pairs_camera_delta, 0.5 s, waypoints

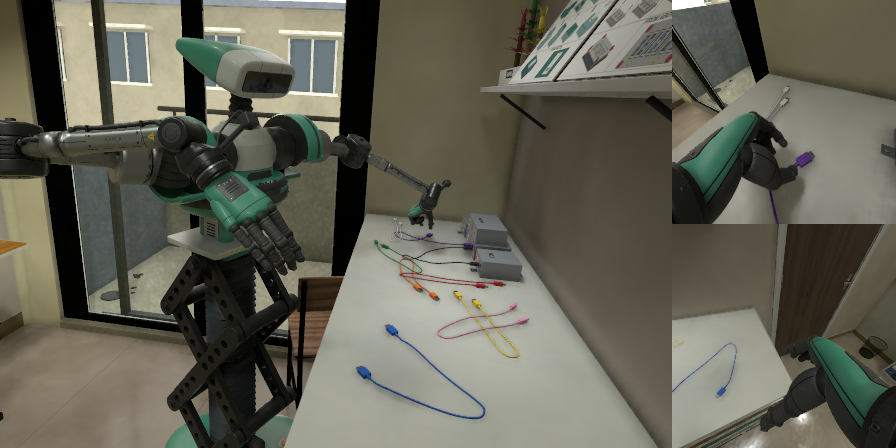R -96 36 718, 32 78 54, 61 27 -75, 96, tips 15 -12 123, 21 106 124, 4 106 125, -13 107 122, -28 104 102. L 365 4 1823, 34 76 55, 63 25 -73, 18, tips 15 -23 125, 15 -70 125, 6 -43 74, -10 -40 66, -21 -39 60. Base. Camera 568, 5 -96 -29

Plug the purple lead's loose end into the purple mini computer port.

R: position x=+0 y=+0 z=+0 | L: position x=+18 y=+37 z=+28 rotation rx=-0.1 ry=+0.0 rz=+0.0 grip=-1 thumb thumb_x=+0 thumb_y=+0 thumb_z=+0 index index_x=+0 index_y=+0 index_z=+0 middle middle_x=+0 middle_y=+0 middle_z=+0 ring ring_x=+0 ring_y=+0 ring_z=+0 little little_x=+0 little_y=+0 little_z=+0 | base forward=+0 left=+0 turn_left=+0.0
